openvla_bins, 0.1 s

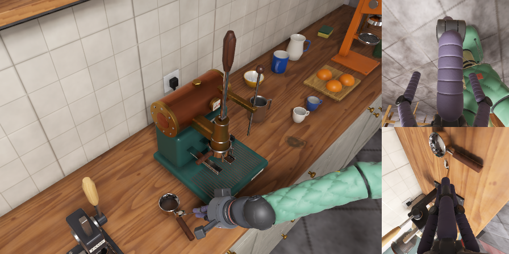R 23 251 953, -57 20 79, 74 54 40, 4. L 120 558 772, 0 71 71, 2 -71 71, 102. Camera 995, 0 -71 -71

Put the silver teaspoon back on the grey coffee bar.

128 128 128 128 128 128 0 128 128 128 128 128 128 255
